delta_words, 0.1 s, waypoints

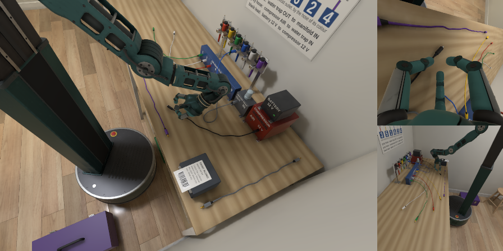R 14 620 505, -53 70 48, 26 -40 88, 31, tips 0 -24 152, 20 12 153, -21 12 152. Base. Camera 1432, 8 84 54, 100 -9 0

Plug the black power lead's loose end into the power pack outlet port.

R left 14 away 2 tipleft 4 close 1t500500501i500500500m500500500 B500500501
